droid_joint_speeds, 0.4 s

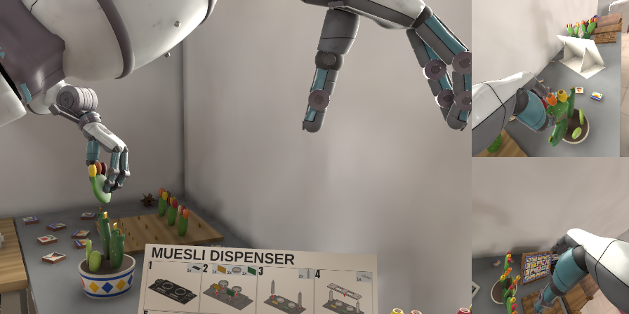R joints 71 69 -32 92 47 -91 42, 697 -652 560, 8 -6 -99, 80 -59 10, 119, tips 21 -14 152, 30 130 154, 6 130 155. L joints 74 79 -81 124 85 -41 10, 506 253 267, -14 -20 -97, -80 60 -1, 9, tips 21 -42 153, 34 -71 155, 9 -72 155. Torso joints 559. Camera 363 -1115 629, 34 92 -21, 94 -35 1

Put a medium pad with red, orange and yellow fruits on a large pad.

[0.00, 0.00, 0.00, 0.00, 0.00, 0.00, 0.00, 0.00, 0.000, 0.000, 0.000, 0.000, 0.000, 0.000, 0.000, 0.000, 0.000, -0.04, -0.03, -0.02, -0.01, -0.02, 0.03, -0.02, 1.00, 0.000, 0.000, 0.000, 0.000, 0.000, 0.000, 0.000, 0.000, 0.000, 0.000]
